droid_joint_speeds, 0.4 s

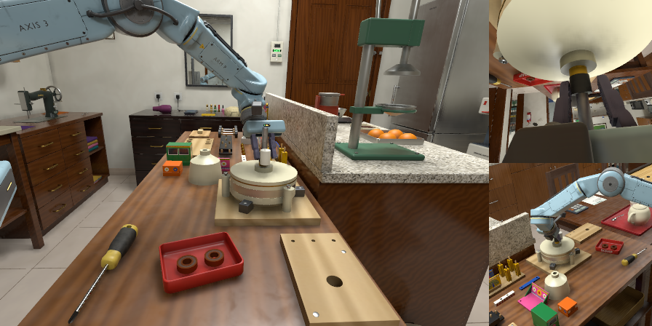R joints 2 64 9 59 -67 90 -79, 702 -75 133, -17 -52 -84, 95 -30 0, 34. Torso joints 582. Base. Camera 323 -576 312, 53 79 -31, 84 -55 2

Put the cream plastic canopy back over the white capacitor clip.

[-0.07, -0.06, -0.02, -0.08, 0.01, 0.16, -0.12, 0.53, 0.000, 0.000, 0.000, 0.000]
